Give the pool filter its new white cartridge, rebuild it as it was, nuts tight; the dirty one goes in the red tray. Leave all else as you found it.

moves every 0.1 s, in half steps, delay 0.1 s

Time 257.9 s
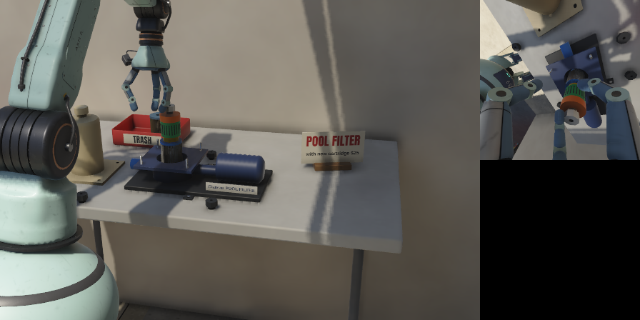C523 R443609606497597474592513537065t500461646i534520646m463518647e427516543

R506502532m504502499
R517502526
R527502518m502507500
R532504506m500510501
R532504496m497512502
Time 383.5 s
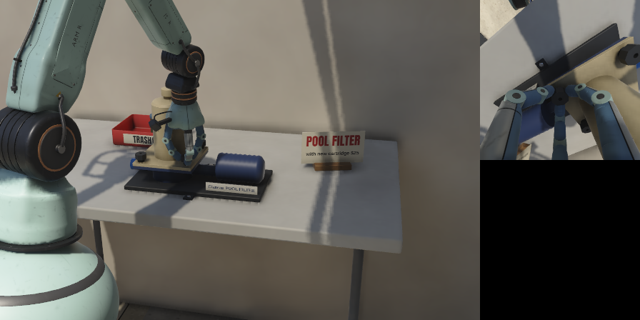C523 R466635584498599513475487596022t500481645i516509646m483509646e435509528

R500498500t500510496i486494493m516490492
Rt500503499i495498498m506497498
R500498500t500499500i501500500m499501500
R501496498t500497500i503501500m498502500
R501498498504490501500t500495500i504502500m496502500
R501498498507478504500t500485500i514508499m486508499
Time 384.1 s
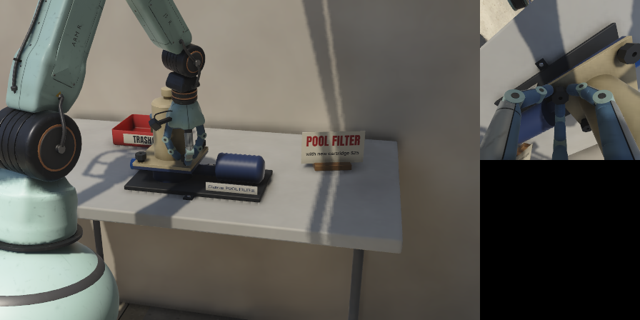C523 R466634584498599513474487596027t500479646i519510646m481511647e435508528

R501498498510472506500t500487501i512508500m488507500
R504500498510472506500
R504500498510472506500
R498500499510474506500t500499500i501501501
R486502495507484504500t500499500
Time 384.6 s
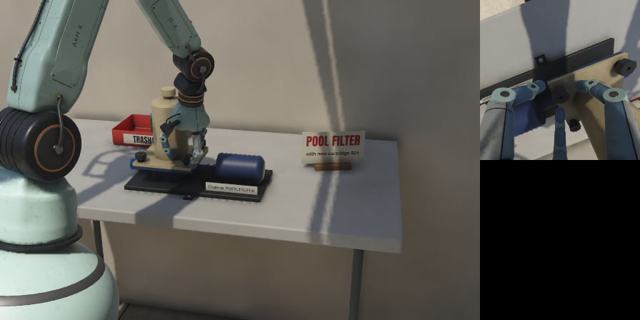C523 R467634584488597521452476585055t500465647i531518646m469518646e437509527

R474506490
R465508488
R470508489
R495506488
R523502486
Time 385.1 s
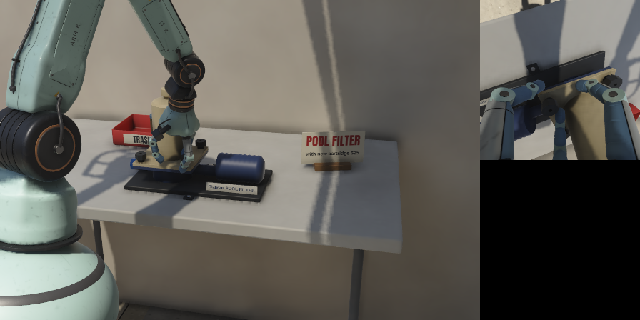C523 R460636581486597522449474582056t500464647i531518647m469518646e435508526

R533500484
R528500480m500496500
R517500475m502494499
R508500470m503492499
R495500469m506492499
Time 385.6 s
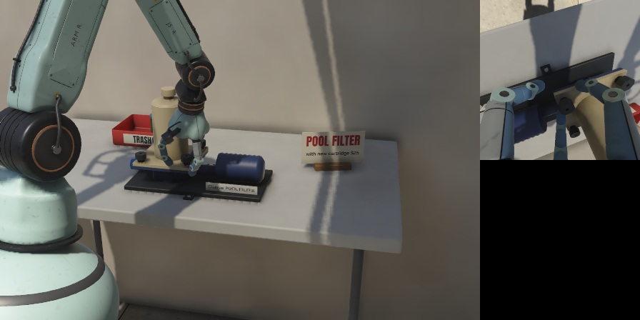C523 R466636576486596522449474582060t500464647i531518647m464522648e437508524

R484500473m508493498
R475500483m509495498
R471500493m508497498
R472500505m505500499
R474502514m502502500
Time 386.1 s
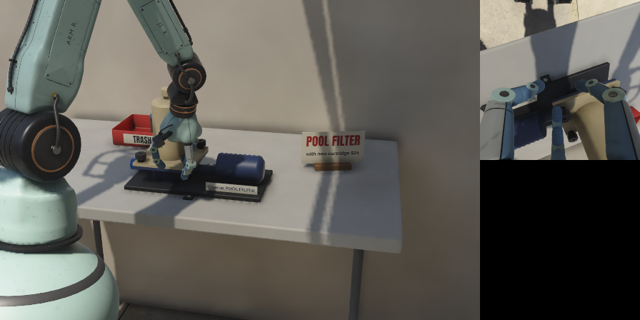C523 R461635572486596523449474582053t500464647i531518647m471510645e435506521

R482502524m500505501
R491502532m497508503
R505504534m493511504
R517506529m489514505
R527504521m484512505
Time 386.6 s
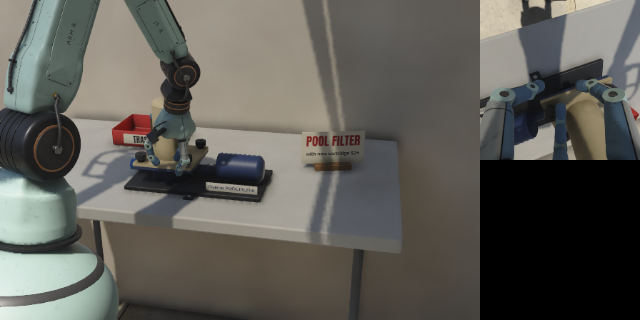C523 R458635577486596522449474582047t500464647i531518647m482512643e434506523

R533504511m483510504
R532502496m486505502
R529500485m490500501
R515500476m496494500
R505500473m504494499
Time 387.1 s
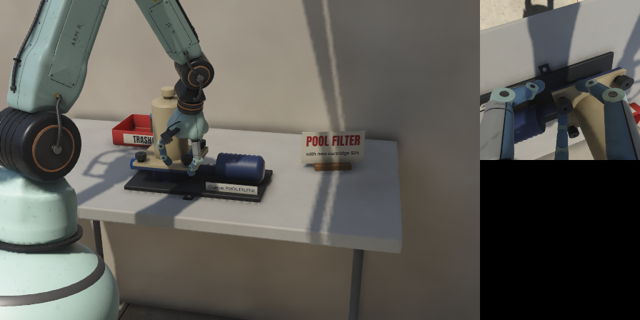C523 R466636577486596522449474582063t500464647i531518647m463527648e437508525

R494500473m506492498
R484500476m509492498
R475500483m511493498
R471500493m512496498
R471500506m510498498
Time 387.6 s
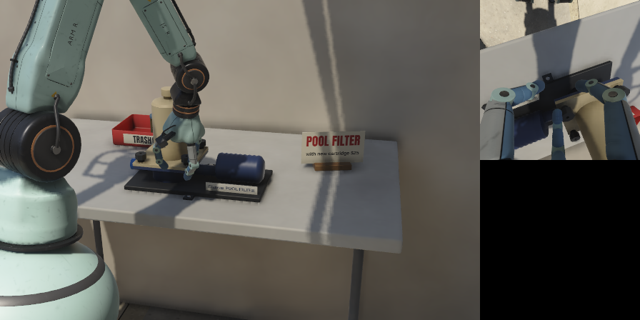C523 R464636572486596522449474582059t500464647i531518647m463515647e436506522

R471500517
R480502525m504506501
R494504532m499510502
R506504532m494511504
R517504529m489510504
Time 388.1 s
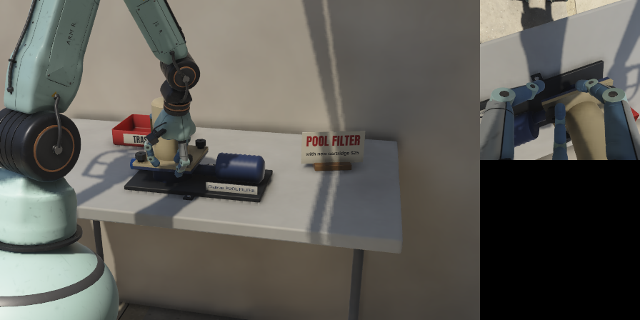C523 R458636576486596522449474582047t500464647i531518647m482513643e434506523

R525504520m485509504
R530502508m483505504
R531500495m485500502
R526500486m489496501
R515500476m495493500
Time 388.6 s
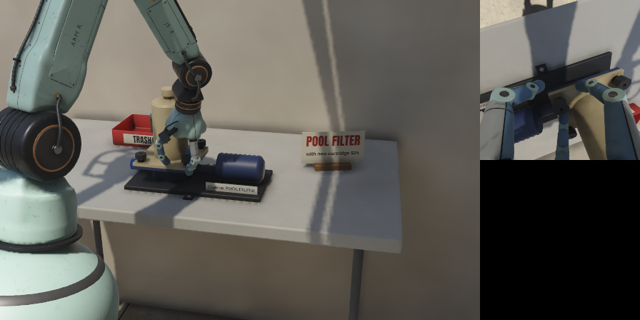C523 R465636579486596522449474582061t500464647i531518647m465526648e437508525

R508500473m501494499
R508500475m506495499
R511500481m507496499
R506500490
Rm503499500
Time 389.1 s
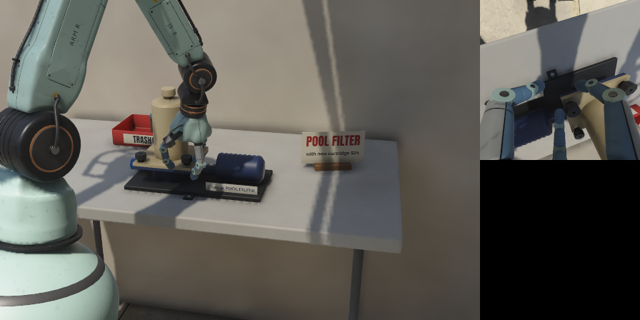C523 R468636572486596522449474582057t500464647i531518647m467518647e438507523

R500500500
hold
R498500499
R483500495
R466500494
R463500497
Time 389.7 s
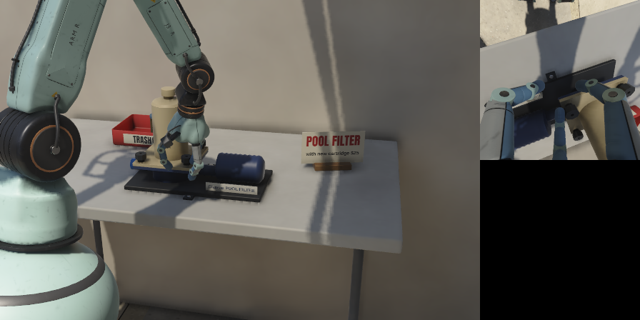C523 R466636572486597522449474582056t500464647i531518647m469517647e437507522

R468500504m501502500
R473502513m502504500
R477502523m502508500
R488504529m499512502
R499504534m495514503
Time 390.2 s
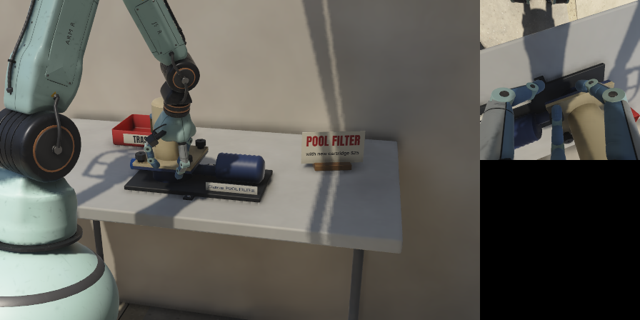C523 R458636574487596523449474582050t500464647i531518647m475510644e433505521

R512504532m490512503
R521504524m487508503
R526504512m489506502
R529502504
R526500491m496499500
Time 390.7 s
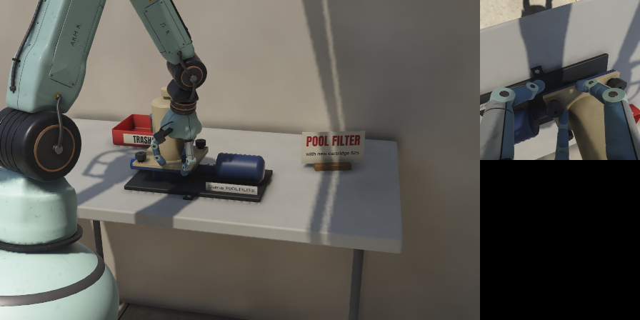C523 R462636579486597522449474582060t500464647i531518647m467526647e436508525

R522500484m501493499
R513500476m505493499
R502500473m506492499
R492500472m507491499
R483500474m509491498
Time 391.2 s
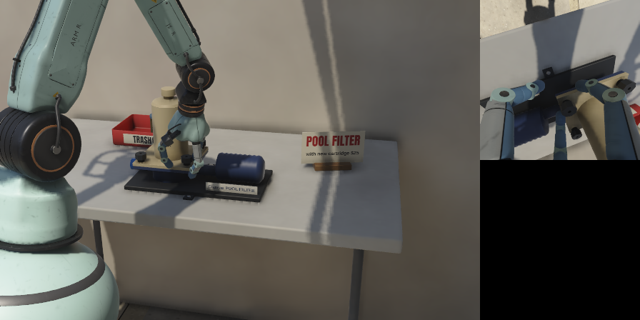C523 R466636574486596522449474582061t500464647i531518647m462522648e437507524

R473500485m511493498
R468500494m510497498
R471500506m506500499
R474502517m503502500
R485502527m500505501
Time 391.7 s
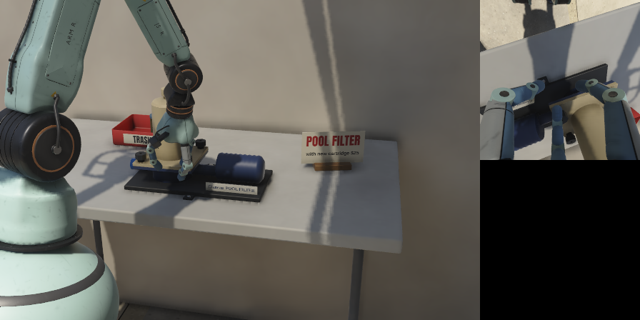C523 R460636572486596522449474582051t500464647i531518647m474509644e434505521

R494502532m496507502
R506504532m492510504
R519504527m488511504
R528502519m484509505
R532502509m484508503
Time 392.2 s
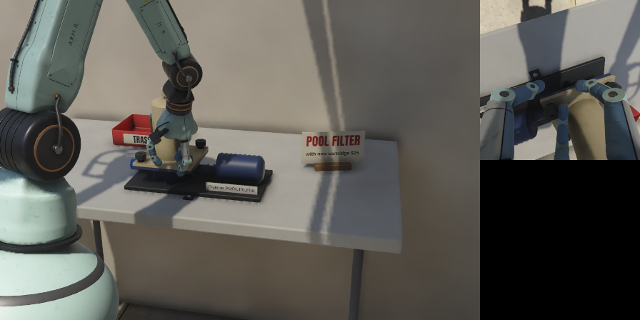C523 R460636579486597522448474582051t500464647i531518647m479520645e435507524

R531502495m484500502
R527500484
R517500475m494493500
R509500471m501494499
R508500475m506494499
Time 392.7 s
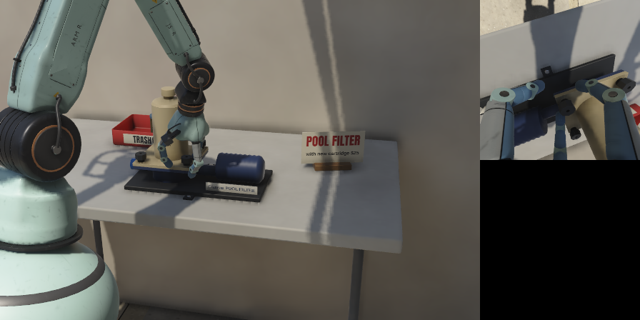C523 R466636575486596522449474582063t500464647i531518647m460523648e438508525

R510500479m507496499
R506500490m506498500
R503500497
Rm502500500
hold
R497498497
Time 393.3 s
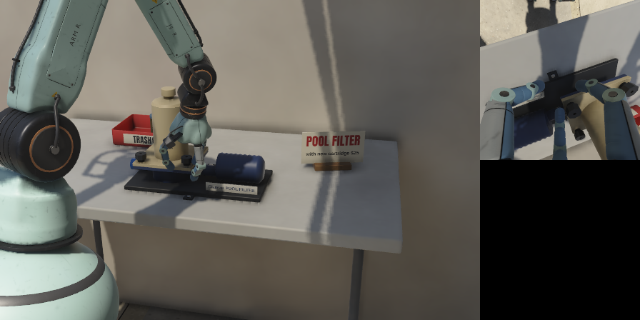C523 R467636572486597522449474582056t500464647i531518647m468518647e438507523

R479494487
R461488481
R449490495
R452498519
R469508542
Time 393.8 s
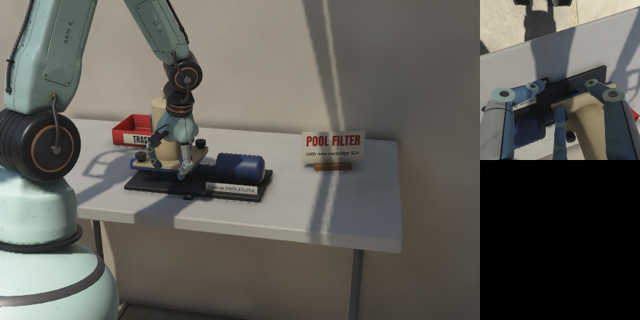C523 R459635570486597522449474582056t500464647i531518647m469518647e433505520

R491512550
R515510537
R532504518500500500500
R534500506
R531500501
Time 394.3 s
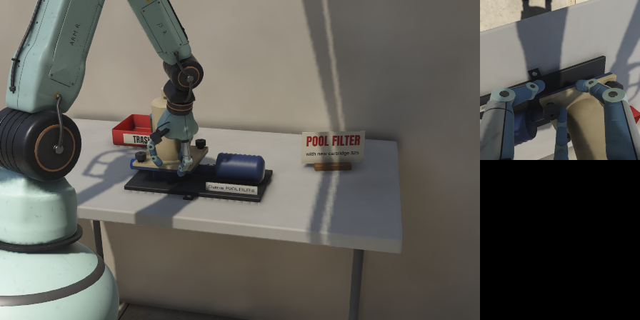C523 R460637579486597522448474582056t500464647i531518647m472522647e435507525

R529500491m497497500
R526500480m498494499
R515500473m500492499
R508500470m503490499
R507500471m505488498
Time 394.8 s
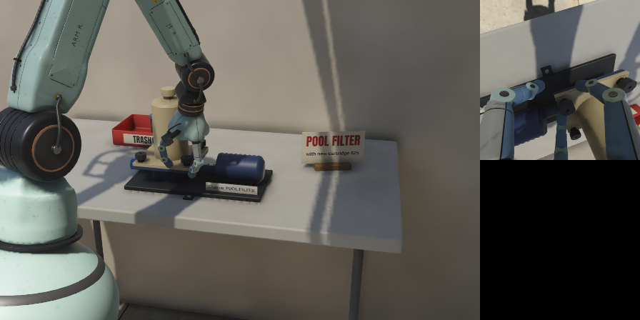C523 R466637576486597522449474582061t500464647i531518647m463523648e438508525

R507498474m508490498
R486492474m505495499
R463488476m502502500
R450492493m500505501
R450498517
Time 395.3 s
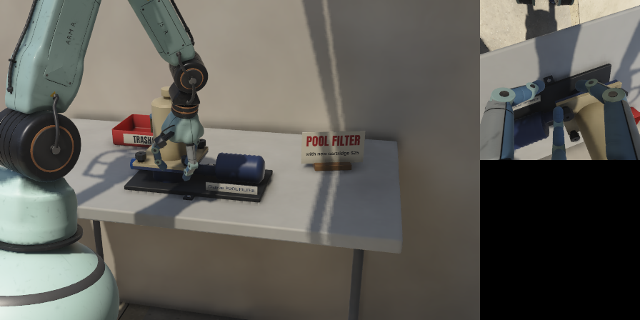C523 R462635569487597522449474582054t500464647i531518647m470515646e435505521

R469506542
R491512550
R515510537
R531504519m498500500
R534500506
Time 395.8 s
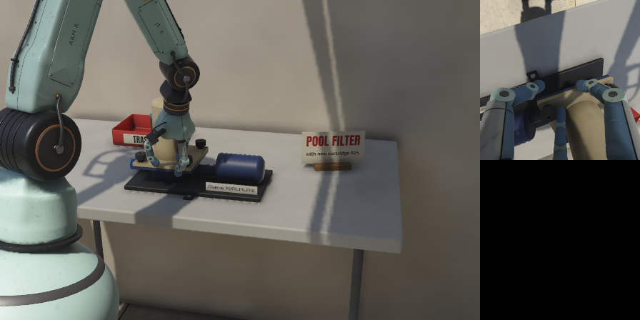C523 R458637579486597522449474582055t500464647i531518647m471519647e434507525

R531500501
R529500491m497497500
R526500480m498494500
R515500473m501492499
R508500470m503490499
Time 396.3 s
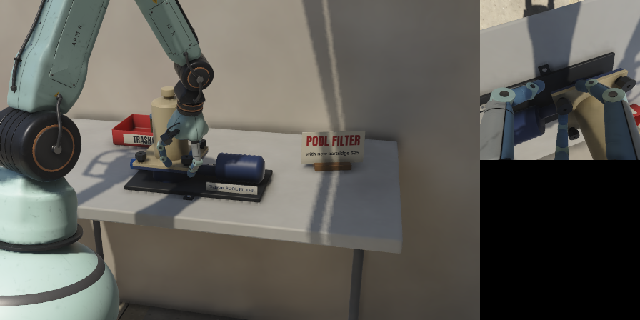C523 R466637577486597522448474582061t500464647i531518647m465525648e438508525

R507500471m505488498
R510500479m507490498
R513500509m504497499
R512500535500498500500m501503500
R505498534497488497500m500505501
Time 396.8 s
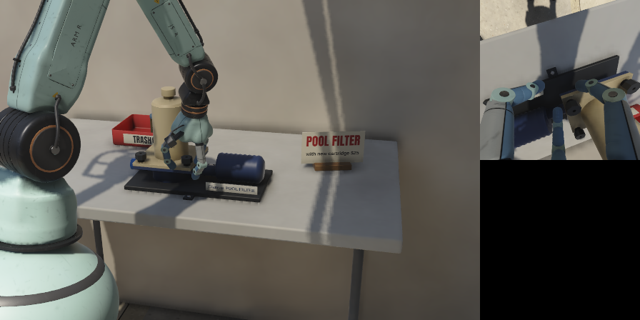C523 R468637574486597522449474582055t500464647i531518647m469513646e438508524

R499496523495476496500
R494496516494470495500
R492498515494470495500t500505500i495497500m504498500
R494498516495472493500
R492496515495470493500t500505500i495497500m504498500
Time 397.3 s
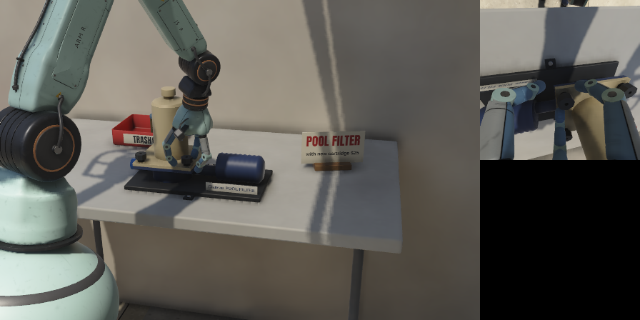C523 R468636581486598514430480569051t500467647i529517647m471517647e439510528

R492496515494470495500t500505500i495497500m504498500
R494496513494474495500t500505500i495497500m504498500
R496498510497484497500t500505500i495497500m504498500
Rt500505500i495497500m504498500
Rt500505500i495497500m504497500
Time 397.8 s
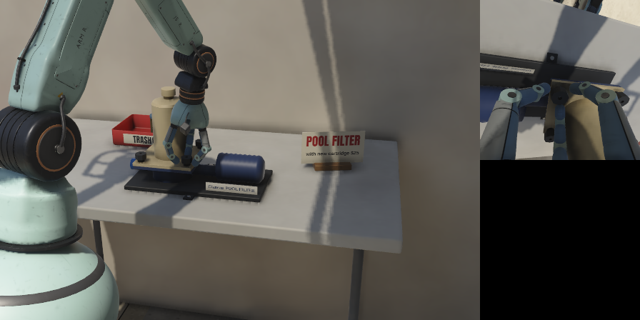C523 R466635584488599507417486553038t500474647i522513647m476514647e438511531

Rt500505500i495497500m504497500
Rt500505500i495497500m504497500
Rt500505500i495497500m504498500
Rt500501500i498499499m501500500
Rt500509496i487492493m512493494
Rt500519490i476486484m524486486
Rt500525485i469482476m531482478
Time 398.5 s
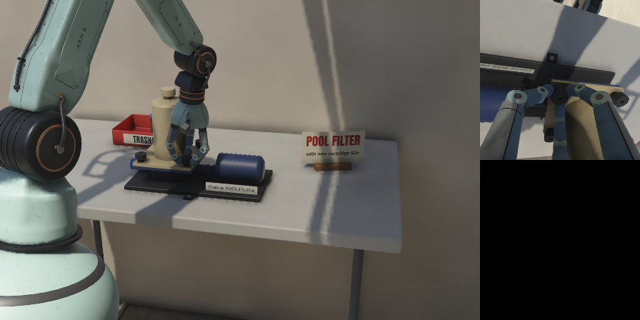C523 R466635584488599507417486553024t500480647i516510647m481511647e438511531

Ri470482477m529483479
hold
Rm528482480
Rt500523487
hold
R500496500
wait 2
R500496500500516500500
R498498499500532500500
R498498499501538498500
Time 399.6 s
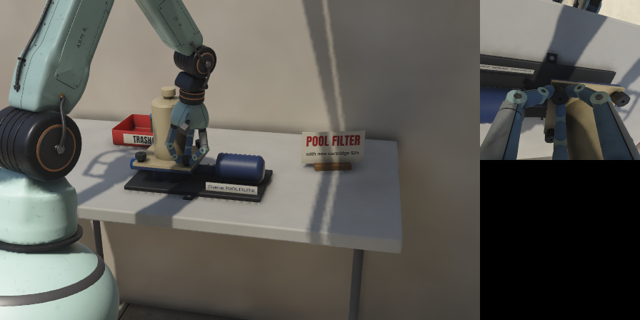C523 R466635584488599508419486557021t500482646i515510646m483511646e438511531

R498496499500540500500
R500496500500540500500i471481478m527481480
R500498500500540500500
R500496497500538500500
R501496498500540500500
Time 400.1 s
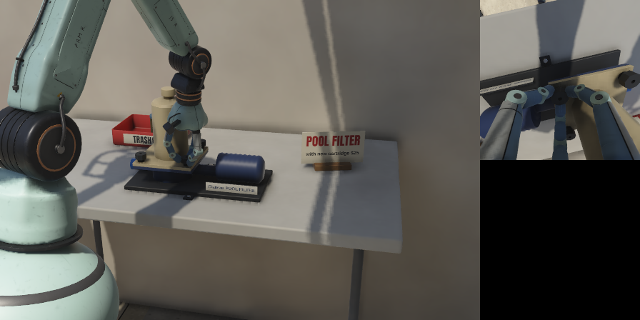C523 R466635584492599511442486580021t500482646i515509646m483511646e437510529

R501498498500540500500
R500496497500540500500
R500496497500538500500
R500496497500536500500
R501496498500522500500
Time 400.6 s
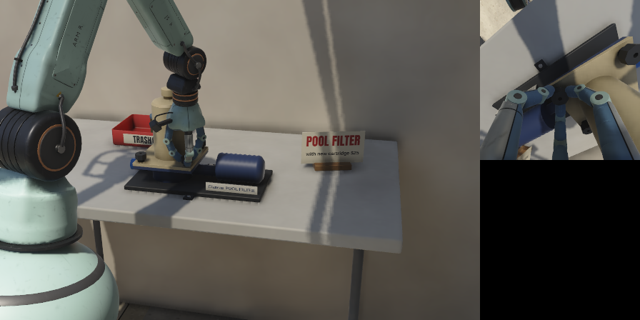C523 R466635584497599513479487597021t500482646i515510646m483511646e435509528

R501496498500508500500
hold
hold
Rt500512495i484489491m515489492
R501494498t500499500i499500500m501500500
Rt500498500i502501500m498501500
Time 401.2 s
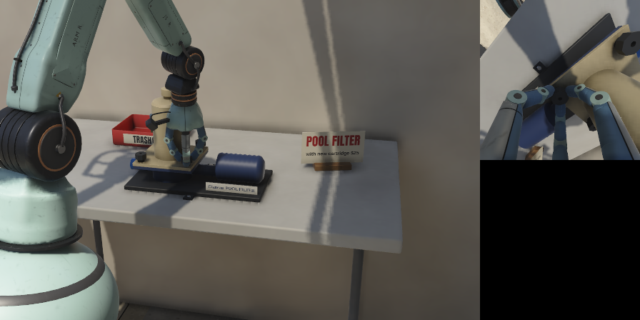C523 R466635584498599513489486598022t500481646i515510647m483511646e435509528

Rt500496499i503502499m497502499
R501496498503492500500t500490500i510506499m491504499
R500498497504484501500t500485500i516509499m486507500
R500500497506480502500i513507500m490505501
R501502498506480502500t500494500i507503500
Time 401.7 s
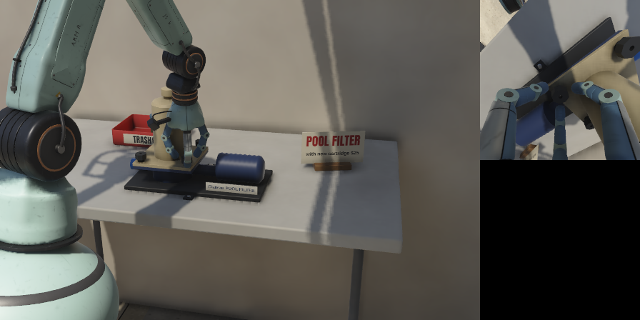C523 R466634584497599515483485597043t500470646i525515646m474515646e435508527

R501502498504480501500
R500500500504480501500i500499500
R500500500506480502500
R501500498506480502500
R501500498506480502500
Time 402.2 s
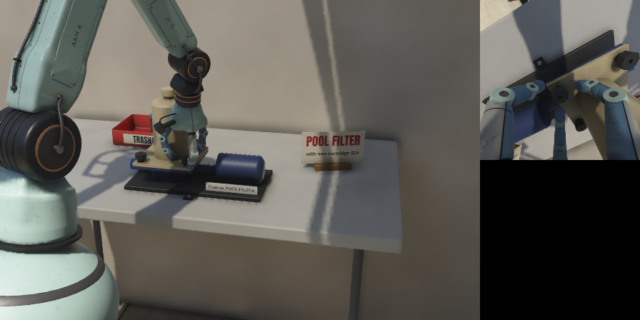C523 R466634584492598520464479591056t500464646i532518646m469518647e436508527

R502500501504480501500
R502500501504480501500
R497500497504482501500
R484504491503490503500
R466506484502496501500
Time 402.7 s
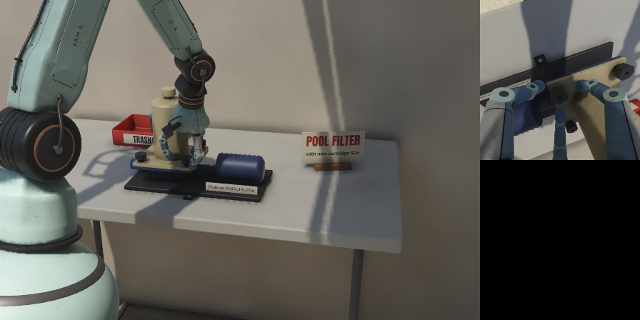C523 R466634583487597522450475583056t500464646i531518646m469518647e437509527

R458508484
R461508484
R491504489
R521502494
R532502496
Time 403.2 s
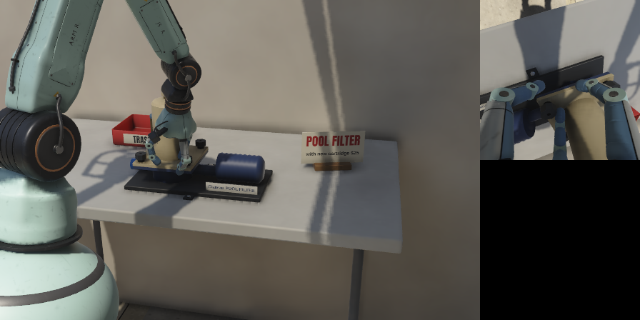C523 R459636580486597522448474582056t500464646i531518646m470519647e434507525

R531500495
R526500488m499496499
R521500482m501494499
R512500474m501489498
R507500471m505489498
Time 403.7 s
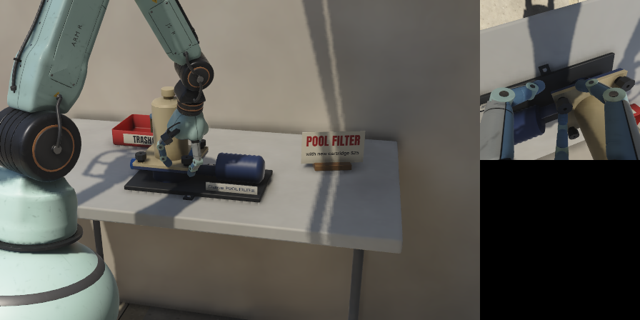C523 R466636577486597522448474581061t500464646i531518646m465526647e437508525

R505500473m507488498
R509500481m509491498
R512500511m503499500
R514500536498498499500m500503501
R507500535497488497500m499505501
